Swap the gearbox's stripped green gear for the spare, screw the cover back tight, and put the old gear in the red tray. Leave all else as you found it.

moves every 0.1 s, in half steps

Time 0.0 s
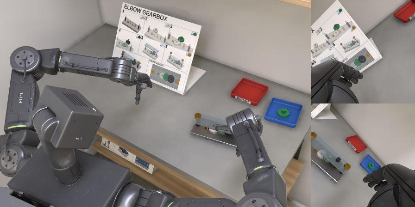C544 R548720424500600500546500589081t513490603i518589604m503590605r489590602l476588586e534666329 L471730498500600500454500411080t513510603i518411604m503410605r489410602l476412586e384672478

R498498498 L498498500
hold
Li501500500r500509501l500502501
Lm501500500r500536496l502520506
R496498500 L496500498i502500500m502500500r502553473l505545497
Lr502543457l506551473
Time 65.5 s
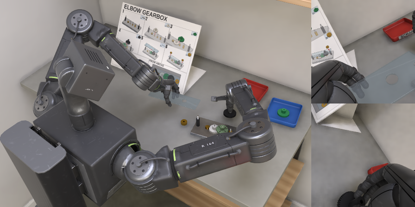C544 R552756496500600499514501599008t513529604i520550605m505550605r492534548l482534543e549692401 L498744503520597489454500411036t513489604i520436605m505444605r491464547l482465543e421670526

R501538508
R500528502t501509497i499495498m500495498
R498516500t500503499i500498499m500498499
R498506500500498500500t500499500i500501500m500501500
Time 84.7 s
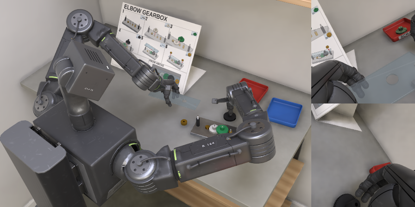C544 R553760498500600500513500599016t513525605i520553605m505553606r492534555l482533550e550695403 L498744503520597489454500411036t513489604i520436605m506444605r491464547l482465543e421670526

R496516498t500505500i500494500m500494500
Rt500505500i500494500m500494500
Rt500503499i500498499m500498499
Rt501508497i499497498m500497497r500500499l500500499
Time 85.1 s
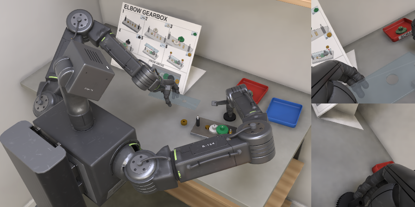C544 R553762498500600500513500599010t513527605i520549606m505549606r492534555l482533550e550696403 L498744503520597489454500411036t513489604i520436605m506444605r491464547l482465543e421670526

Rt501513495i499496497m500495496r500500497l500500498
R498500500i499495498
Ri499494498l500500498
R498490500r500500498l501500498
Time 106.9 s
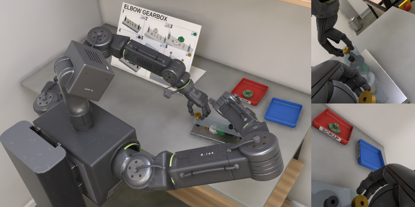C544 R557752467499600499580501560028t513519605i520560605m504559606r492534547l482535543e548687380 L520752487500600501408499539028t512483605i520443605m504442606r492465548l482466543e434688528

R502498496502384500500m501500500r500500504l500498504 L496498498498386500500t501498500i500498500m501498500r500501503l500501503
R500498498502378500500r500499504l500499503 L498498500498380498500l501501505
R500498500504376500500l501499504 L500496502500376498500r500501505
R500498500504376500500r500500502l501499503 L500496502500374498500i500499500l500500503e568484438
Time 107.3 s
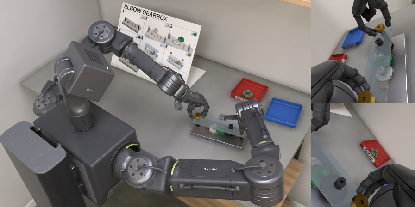C544 R558752466500600498518502598028t513519605i520560605m505560606r492534552l482534547e547695371 L520752486500600499405499468028t512481605i520441605m505440606r492466551l482467547e440681521

R500496502504376500500r500500502 L500498500502374498500r500499503e576474419
R500496502504376502500 L498498500502374500500r500500502l500500501
R496498502504374504500r500500502l500500501 L496498500502374502500l500500501e575484403
R496498504504382504500t500505500i500496500m500495500r500500502 L494498498502382502500t500494500i500505500m501506500e566470388
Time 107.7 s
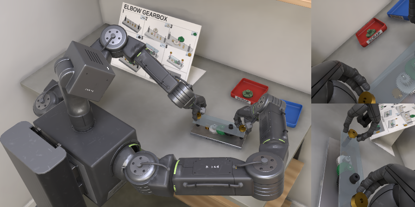C544 R559752466501600499445501583029t513519605i520560605m505560606r492533554l482533549e550699379 L520752487501600499455499411028t512481605i520440605m505440606r492467555l482467549e452677507

R494496504502402502500t500506500i500495500m500494500 L494498498502402500500l500500501e552464387
R494496502500430502500t500506500i500495500m500494500 L496496496502430500500t500496500i500505500m500506500e536474410
R494496500500462500500t500505500i500500499m500499499 L496496496500460500500t501500499i500506500m500502499
Rt500507498i500497499m500496498 Li500504500
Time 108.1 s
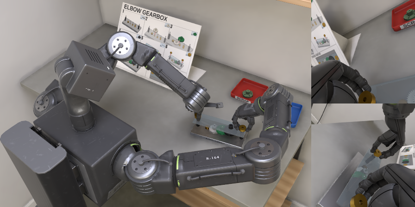C544 R558752467499600500412499548021t513522605i520556605m505555606r492533555l482533550e551700391 L520752487501600500502500400021t512479605i521445606m505444606r492467555l482467550e459672491

Rt501515495i499493498m500493497r500500498l500500498 L496498498t501490498i499504499m500506498
Rt501522492i499490498m500489496 Lt502482495i498507497m499510496r500500498l501500498
Rr500500497l501500498 Lt502476493i498510496m499513495
Ri499491498l501500498 Lt501483495i498509497m499510496r500500497
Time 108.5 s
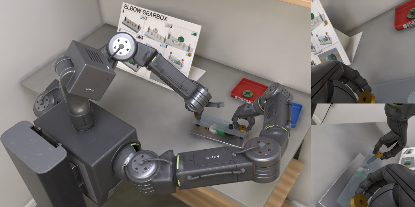C544 R558752467500600500411499546018t513524604i520555605m505554605r492533553l482533548e551700391 L520752487501600500504500400018t513476604i520446605m505445606r492467554l483467548e459672491

Rr500500498 Lt501485496i499508497l500500498
Ri498491497r500500498l500500498 L494498498m500510496r500500498
Lr500500498l500500498
Rr500500498l500500498 Lt501484495r500500498l500500498
Lt501482494i498510497m500511495r500500498
Lt501480493i498511497m500512495r499500498l500499498
Rr500501498l500501499 Lm500513495
R496498500500502500500 L494498498500502500500r500499499
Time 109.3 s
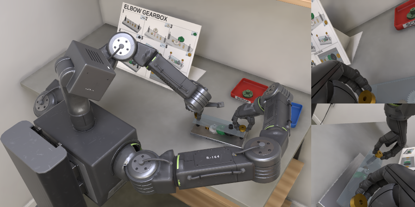C544 R558752467500600500411500547018t513524605i520555605m505554605r492533549l482533544e551700391 L520752486501600500504500400018t513476604i521446605m506445606r492467549l482466544e459672491

R496498498500534500500 L494498500500534502500i497511496r500499499l500499499e488506531
R496498498498576500500e496490440 L494498500500576502500e469522580
R498498498498608498500 L494498498500608500500e448548623
R498498500500620500500r499501499l500501499 L494498500500620498500e437558628
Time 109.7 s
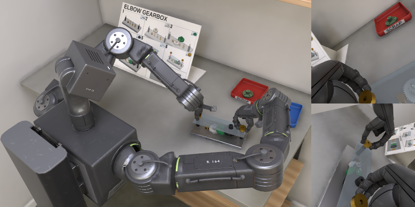C544 R558752467500600499435501576018t512524604i520555605m505555605r492534548l482534544e550698382 L520752486499600500467500406018t514475604i520445605m506445606r492466548l482465543e455675502

R498498500502622500500 L496498500500622498500i498512496r500499499
R496498498502622500500 L496498500500624498500
R496498498502622500500 L496498500500624498500
R496498500502622500500r500501500e495486488 L496498500500624498500e432518560
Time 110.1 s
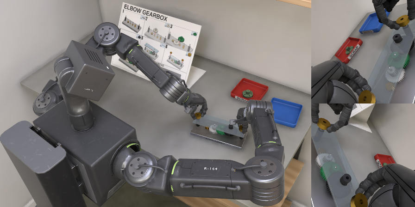C544 R558752466499600498505502600018t512524604i520555605m506555605r491535547l482535543e547695371 L520752487499600500411500454018t513475604i520445605m506445606r492465547l482465543e442681520

R496498500502620498500 L496498500500622498500
R498496500502616498500 L496498500498618498500
R498496500500614498500 L496498500498614498500
R498498500500612498500e509468581 L498498500498612498500
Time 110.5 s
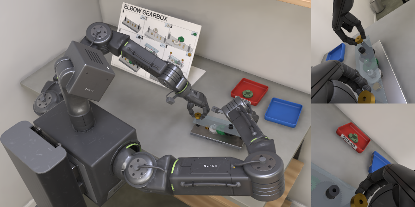C544 R558752466499600500571501571018t512524604i520555605m506555605r491536547l482535543e548693375 L520752487499600501404499526018t512475604i520446605m506444606r492465547l482465543e434686527

R498498500498614498500e503454598 L498498500498614498500
R498498500498618498500e490432620 L498498500498618498500
R498496500498604498500t502512497i499495499m500494498e478424617 L496498500498604498500t501488497i499506499m499508497r500499500
R498496500498570498500t500501500i500499500m500499500 L496498500498570498500t500499500i500501500m500501500r500499500
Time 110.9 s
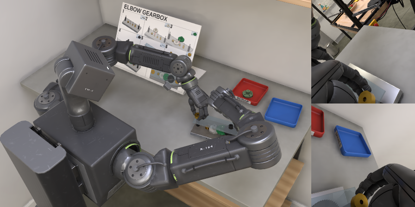C544 R558752467499600501599501516018t512524604i520555605m506555605r491536547l482535543e547682393 L520752487500600501437499578018t512476604i520446605m506445606r492465547l482465543e438702528

R498496498498524498500t500499500i500501500m500501500e483462541 L498498498498524498500t500501500i500499500m500499500r500501500
R498498498498482500500t501499500i500502500m500502500 L498498498500482500500t500501500i500499500m501498500r500501500
R498498498498446500500t501499500i500503500m500502500e499492462 L496498498500444500500t499501500i500498500m500497500
R498498498498412500500t501499500i500503500m500503500e509524424 L498498500502412500500t500502500i500497500m500497500
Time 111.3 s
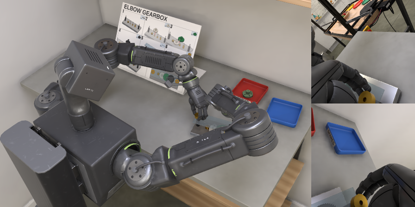C544 R558752467499600500599501510023t512521605i520557605m506557606r491536547l482535543e545678394 L520752487500600500442500581023t512479605i521444606m506442606r492466547l482465543e437702528

R496498500500392500500t500498500m500503500e517564397 L498498498500392500500t500503500i500496500m500497500
R498498498502386500500i500501500e517592391 L496496498498388498500
R500498496502388500500r500500501l500499502e508590404 L496498496498388498500i500499500r500500502l500501502e504410472
R502498496502386498500r500500502l500499503 L496498498498386498500m500500499r500499504l500501503
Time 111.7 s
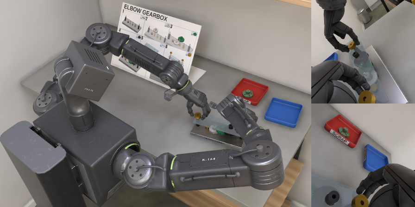C544 R558752467499600499571502571027t512519605i520559605m506560606r491536547l482535543e548690377 L519752486499600501404499527029t512481605i521440606m506439606r492466548l482465544e434684526

R500498498502380500500r500499503 L498498500500380498500t501500500r500501504
R500498500504376500500r500497503l501498503 L500496502500376498500r500500502l501502503
R502496500504376500500r500499505l501499503 L500496500500374498500i499500500r500500502e566484440
R502496500504376500500l501499502 L500498498502374498500r500500502l501501502e573476423
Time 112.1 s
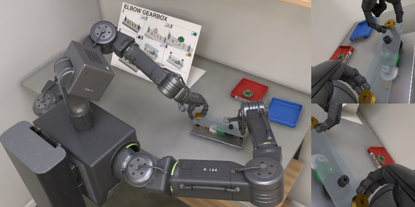C544 R558752466500600498503502600028t512519605i520559605m506560606r492533552l482533547e548696371 L520752487500600499412499453028t513481605i520441606m506440605r492466552l482468547e442680519

R500496502504376502500 L500498498502374498500m500501500
R496496502504374504500r500500502l500500502 L498498500502374500500r500500502l500500501e574488409
R494496504504380504500t500505499m500495499e514510589 L496498500502380502500t500496500i500504500m500504500r500500502l500499502e567474390
R494496504502398502500t500507499m500494499 L494498498502398502500t500494500i500506500m500505500e556466387
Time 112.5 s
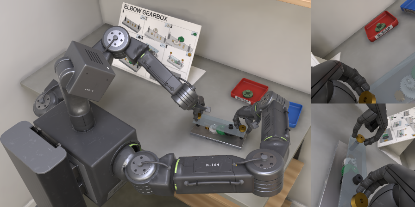C544 R558752466500600499433500574027t512520605i520559605m506559606r492534555l482533550e550699382 L520752487501600499469500405027t513481605i520441606m506441605r492466554l482468549e455676503

R494496502502424502500t500506500m500494500 L496496496502424500500t500494500i500506500m500505500e538472404
R494496500500456500500t501500500m500499500 L496496496500456500500t500500499i500506500m500505500
Rt501507498i499496499m500496498r500500499l500500499 Lt501494499i500504499m499503499
R496498500t501516494i499492498m499493496r500500497l501500498 Lt502486496i499507497m499507497r500500498l500500498
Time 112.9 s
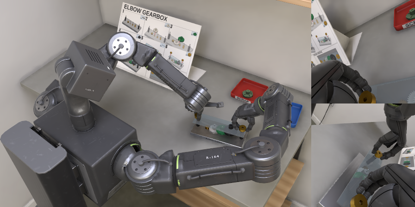C544 R558752467500600500412499547022t513523605i520558605m506556606r492534555l482533550e551699391 L520752487501600500503500400021t512478605i520446606m506444606r492466555l482467550e459672491

Rt501521493i499491498m499491496 Lt503478493i498510496m499510495
R496498500500500500500l501500498 Lr500500497l500500498
Rt501516495i499494499m500492497r500500498l501500498 Lt502479493i498512496m500511495l500500498
Rt501513496i499496499m500494498r500500498 Lt502480493r499500498
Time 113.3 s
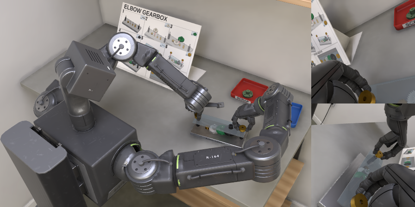C544 R558752467500600500411499546019t513524604i520556605m505555605r492534552l483533547e551699391 L520752486501600500503500400018t513476604i520445605m505445605r492466552l482467547e459672491

R496496500500510500500t501516495i499494499m500492498r500500498l500500498 L496496500500508500500r499500498l501500498
R496498500500548500500t501519494i499493498m500491497r500500498l500500498 L494498500500546500500r500500498e483508545
R496498500500586498500t501520493r500500498 L494498500500586500500e462528594
R496498500500612500500t500513496i499496499m500494498r500501498l500501498 L494498498500612500500r500499498l500500498e445554629
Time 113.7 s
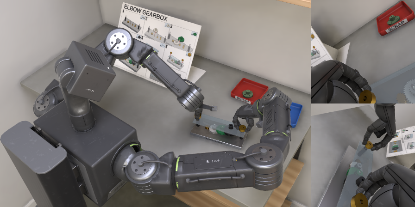C544 R558752466500600500426500567018t513525604i520556605m505555605r492534550l482533545e550699385 L520752486500600500479500402018t513476604i520445605m505445605r492466550l483467546e456673498

R496498500500620500500t500514496i499495499m500493497r500501498 L496498500500620498500e436554622
R496498500502622500500t501516495i499494499m500492497 L496498500500622498500
R496498500502622500500t501518494i499493498m500491497r500501499l500501499 L496496500500624498500i498513496r500499498l500499499
R494498500502622500500t501519493m500491496e490484471 L496498500500624500500
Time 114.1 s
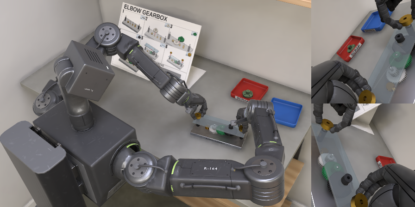C544 R558752466500600499501501600019t512525604i520556605m505555605r492535548l482534543e548695372 L520752487500600500413500451018t513475604i521445605m505445605r492465548l482466544e444680517

R494498500502622500500i499492498 L496498500500622500500
R496496502502620500500i499493498r499501499l500501500 L496498500500620498500e449520543
R498496502502616498500 L496496500498616498500
R498496502500614498500 L496496500498612498500
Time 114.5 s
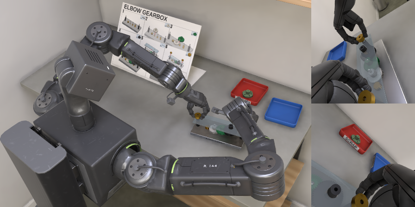C544 R558752466499600500568501573018t511525604i520556605m505556605r491536547l482535543e548693374 L520752487499600501403499523017t512475604i521446605m505444605r492464547l482466543e435684526

R498496502500612498500e508470587 L498496500498612498500
R498498502498616498500e501452606 L498498500498614498500
R498498502498618500500t503517495m500491497e486426623 L498498500496618498500t502482494i498511496m500510496r500499500l500499499
R500496500498596498500t502508498i499497499m500496499e477428609 L496496498496596498500t500492498i499505499m500505499
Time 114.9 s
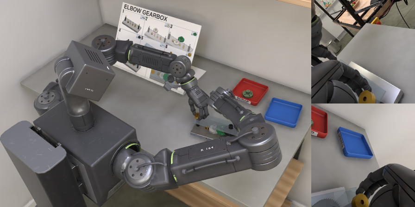C544 R558752467498600501599501512019t510525604i520556605m505556605r491536547l482535543e548685390 L520752487500600501441499580018t513476604i521446605m505445605r492464547l482465543e436700529

R500496498496558498500t501500500i500501500m499500500 L496496498498558498500t499500500i500499500m500499500r500501500l500500501
R498496498496512498500t501499500m500501500e486468527 L496496498500510498500t500501500r500501500l500501501
R498496498498472500500t501499500i500502500m500502500 L496498498500470500500t500501500i500498500m500498500
R498496498498434500500t501499500i500503500m500503500e501498450 L496498500500434500500t500501500i500498500m500498500
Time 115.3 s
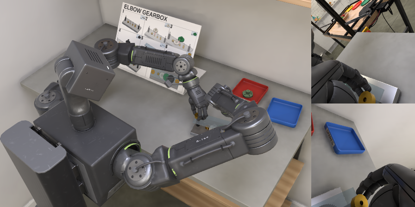C544 R558752467499600500600501508023t511522604i520557605m505558605r491536547l482535543e545678396 L520752487500600500443500582022t512478605i521444606m505442606r492465547l482466544e438703528

R496498498500404500500m500502500e514538411 L498498500502404500500t500503500i500496500m500496500
R496498498500388500500i500501500e519576391 L498498498500390500500
R498500496502388500500t500498500i500499500r500500501l500500501e515592395 L498498496498388498500m500499500
R502498496502388498500r500499503l501498502e504582412 L496498496498388498500r500500503l501501502e508424472
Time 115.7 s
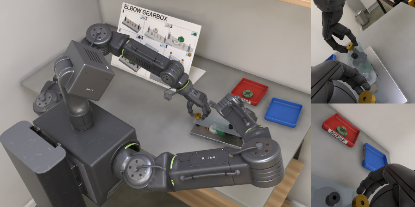C544 R557752467499600499573501568026t511521604i520559605m505560605r491536548l481535543e548687380 L520752487499600501405499530028t512481605i521440606m505439606r492465547l482466544e434687527

R502498496502384500500 L496498498498384498500t501500500i499500500r500501503l501502503
R502498500502378500500t501499500r500499502l501499502 L498498502500378498500r500501506l501501504
R502496502504376500500i500500501r500499502 L500496502500376498500l500500503
R502498500504376500500i500501501r500499502l500500501 L500496500502374498500r500500504l500500502e569478434
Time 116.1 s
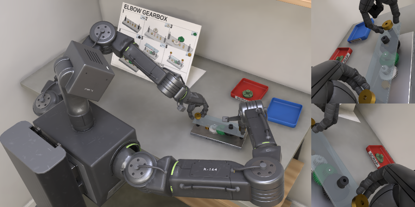C544 R558752466500600498516502599027t512520604i520558605m505560605r491534550l482534545e547695371 L519752487499600499406499466028t513481605i520440606m505440606r492466553l482467548e440681521

R502496500504376502500r500499503l500500501 L500496498502374498500e576472417
R498496502504376502500l500500501 L500498500502374500500l500500501
R496496504504374502500t501500500l500500501 L498498500502374500500l500500501e573482403
R494496504504384502500t501505500i500494500m500495500r500500503l500499504e512510591 L494498500502384502500t500495500i500506500m500506500l500500501e564470388
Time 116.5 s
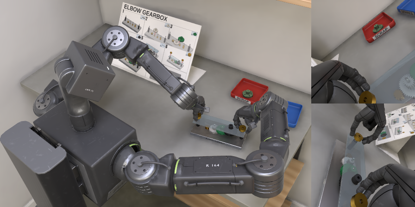C544 R558752467501600499436501576027t512520604i520559606m505560605r491533553l482533547e550699380 L520752487501600499466499406028t513481605i520441606m505440606r492466555l482467549e453677507

R494496502502404502500 L494498498502406502500e549464389
R494496500500434502500i500494500m500495500 L496496496502434500500t500497500i500506500m500506500e534476414
R496496500500464502500t500501500i500497499m500499500 L496496496500464500500t500501500i500502500m500506500
Rt500508498i499494498m500497498r500500499l501500499 Lt501496499i499504499m500503499
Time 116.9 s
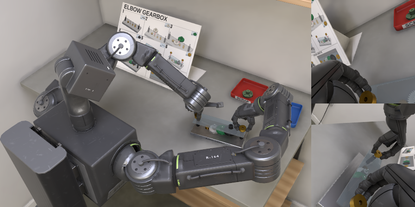C544 R558752467499600501412499547021t513522605i520556606m505556606r491533556l482533550e551699391 L520752487501600500503500400021t512479605i520445606m505445607r492466555l482467550e459672491

R496498500t501516495i499491497m500493497r500500497l501500498 L496498498t501487497i499507498m500507497r500500499l500499499
Rt502521493i498488496m500491496 Lt502480494i498511497m499510495r500500497l501500498
Rl501500498 Lt502479493i498512496m499511495l501500498
Rt502520493i498488496r500500498l501500498 L496498498500500500500l501500498
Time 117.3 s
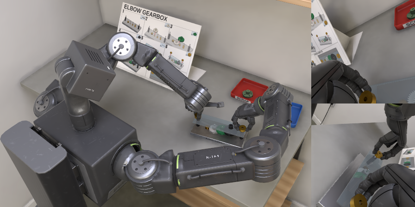C544 R558752467499600500411499546018t513523604i520555605m505554605r491533553l483533548e551699391 L520752487501600500504500400018t512476604i520446606m505446606r492466552l483467548e459672491

Rr500500498 Lr499500498l500500498
R494496500r500500498l500500498 Lr499500498l500500498
Lr500500498l500500498
Rr500500498l500500498
Lr500499498l500499498
Rt502521493i498489497r500501498l500501498
hold
R496496500500504500500 L496498500500504500500r500499498l500499499
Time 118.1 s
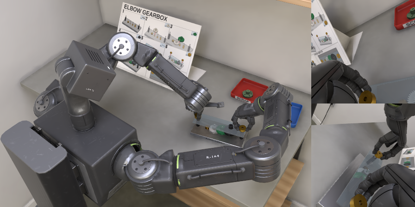C544 R558752467499600500411499546018t512523604i521554606m505554604r492534549l482533544e551699391 L520752487500600500504500400018t512476604i520446606m505446606r492465549l482466544e459672491

R496496500498538498500 L494498500500538500500e486508537
R496496500498580498500r500501499l500501499 L494498500500580500500e466526588
R496496500500610500500 L494498500500608500500e448552625
R496496500502620500500 L496498500500620500500e438556624
